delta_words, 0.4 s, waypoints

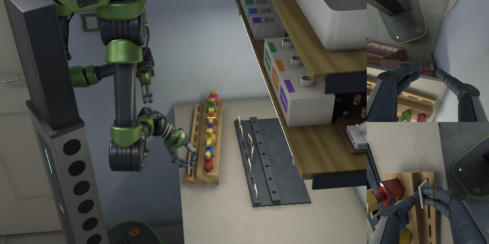R -53 1242 1442, 31 94 -14, -95 32 4, 0, tips 0 -17 145, 12 -1 140, -12 -1 140. L -219 1169 1805, 0 100 0, -20 0 98, 31, tips 0 25 146, 12 -23 147, -12 -24 147. Base. Camera 2108, -3 59 81, 100 5 0

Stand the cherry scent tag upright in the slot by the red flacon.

R right 2 down 7 near 1 tipright 1t500508497i500493496m500493496 L right 0 open 1t500500500i500500500m500500500 B500500500
